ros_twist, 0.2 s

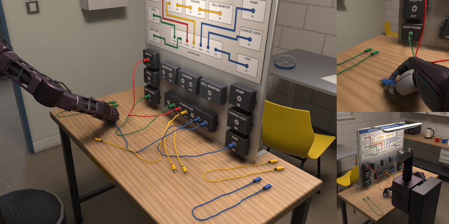R 485 -258 820, -4 64 -76, 100 7 0, 2, tips 13 28 104, 14 50 105, 6 37 54, -8 33 49, -18 33 44. Base. Camera -136 -1566 1568, 54 71 -45, 79 -61 0

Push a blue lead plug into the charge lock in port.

twist: {linear: {x: 0.003, y: -0.017, z: 0.095}, angular: {x: -0.02, y: 0.03, z: 0.00}}
gripper: {position: 0.001}
thumb: {thumb_x: 0.000, thumb_y: 0.000, thumb_z: 0.000}
index: {index_x: 0.000, index_y: 0.000, index_z: 0.000}
middle: {middle_x: 0.000, middle_y: 0.005, middle_z: -0.003}
ring: {ring_x: 0.000, ring_y: 0.000, ring_z: 0.000}
little: {little_x: -0.002, little_y: 0.005, little_z: -0.003}
cmd_vel: {linear: {x: 0.000, y: 0.000}, angular: {z: 0.00}}
